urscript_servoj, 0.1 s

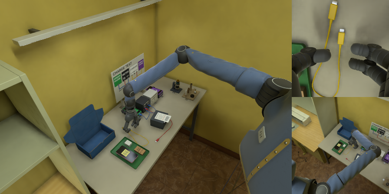R joints 94 43 -117 86 -63 6 -113, 845 -357 30, 3 6 -100, -40 -91 -7, 32, tips 0 -28 159, 15 27 160, -15 26 160. Torso joints 739. Base. Camera 502 498 1047, 19 -76 -62, -98 -21 -4
servoj([1.6442, 0.7539, -2.0361, 1.4993, -1.0975, 0.0998, -1.9749])
rq_move(201)
set_thumb([0.000, -0.028, 0.159])
set_index([0.015, 0.027, 0.160])
set_middle([-0.015, 0.026, 0.160])
set_torso([0.739])
set_base([0.000, 0.000, 0.0000])

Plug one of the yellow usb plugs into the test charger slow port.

servoj([1.6364, 0.7529, -2.0335, 1.4942, -1.0942, 0.0969, -1.9609])
rq_move(209)
set_thumb([0.000, -0.024, 0.159])
set_index([0.015, 0.023, 0.160])
set_middle([-0.015, 0.022, 0.160])
set_base([0.000, 0.000, 0.0002])
